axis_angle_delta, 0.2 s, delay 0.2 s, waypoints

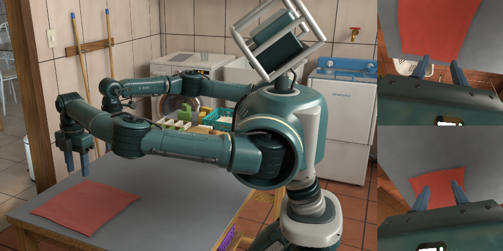R 562 -15 162, 0 -1 -100, -97 24 -1, 50. L 600 161 161, 0 0 -100, -97 23 0, 50. Base. Camera -17 1074 693, 26 -90 -35, -96 -28 -1

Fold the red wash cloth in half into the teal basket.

right position: 0.3 0.6 -1.0
left position: 0.3 0.6 -1.0; rotation: 0.41 -0.69 0.60 0.2
base: 0.0 0.0 0.0
